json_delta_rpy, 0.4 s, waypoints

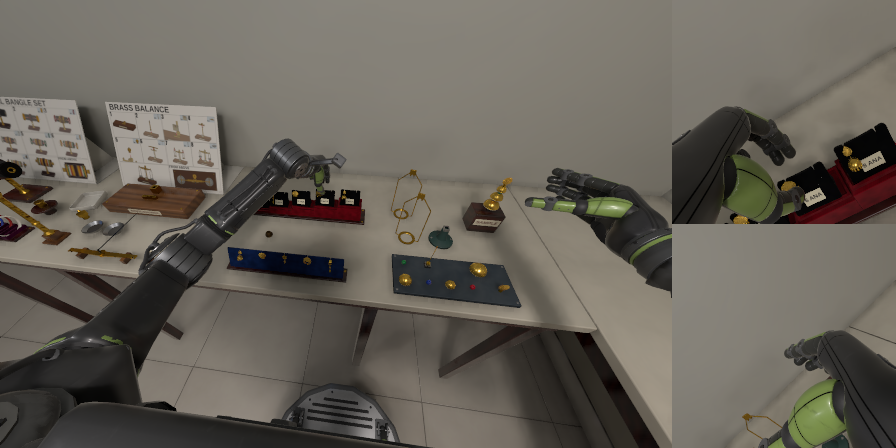R 452 -323 310, 68 70 -20, 72 -70 0, 96, tips 15 -12 123, 21 106 124, 4 106 125, -13 107 122, -28 104 102. L 651 108 131, 18 -14 -97, -98 2 -19, 30, tips 15 -24 125, 24 -69 126, 7 -69 126, -10 -41 66, -21 -39 60. Base. Camera 102 7 552, 68 8 -73, 11 -99 0

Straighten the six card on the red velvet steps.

{"right": {"position": {"x": 0.0, "y": 0.1, "z": 0.0}, "rotation": {"roll": 0.1, "pitch": 0.0, "yaw": 0.0}, "thumb": {"thumb_x": 0.0, "thumb_y": 0.1, "thumb_z": 0.0}}, "left": {"position": {"x": 3.2, "y": -3.3, "z": -44.7}, "rotation": {"roll": 0.2, "pitch": 3.1, "yaw": -1.8}, "thumb": {"thumb_x": 0.1, "thumb_y": -0.1, "thumb_z": 0.0}, "index": {"index_x": 0.4, "index_y": -0.2, "index_z": 0.0}, "middle": {"middle_x": -0.1, "middle_y": -0.6, "middle_z": -0.1}, "little": {"little_x": 0.2, "little_y": 0.0, "little_z": 0.1}}}
